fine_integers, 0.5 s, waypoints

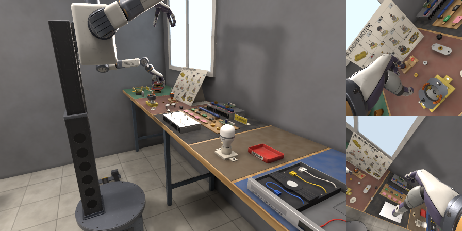R 449 48 1373, 0 0 -100, 100 0 0, 96, tips 15 -12 123, 21 106 124, 4 106 125, -13 107 122, -28 104 102. L 504 352 946, -1 1 -100, -96 29 1, 48, tips 15 -4 124, 15 -90 126, 7 -44 74, -10 -40 66, -21 -39 60. Camera -48 -1210 1237, 38 87 -31, 91 -40 -3
44903,4764,137265,22220,22202,11,9600,1492,-1201,12307,2112,10563,12425,394,10631,12533,-1256,10666,12163,-2814,10435,10223,50351,35248,94605,18682,-25205,-179,4772,1516,-412,12445,1523,-8975,12550,651,-4392,7412,-982,-4006,6629,-2097,-3919,5988

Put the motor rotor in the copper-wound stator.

44890,4724,137276,22229,22209,14,9600,1492,-1200,12307,2113,10562,12425,393,10631,12533,-1256,10666,12164,-2814,10435,10224,62223,37185,92168,12133,-26961,1130,4715,1523,-439,12447,1519,-8970,12552,652,-4394,7422,-988,-4042,6606,-2120,-3938,5937
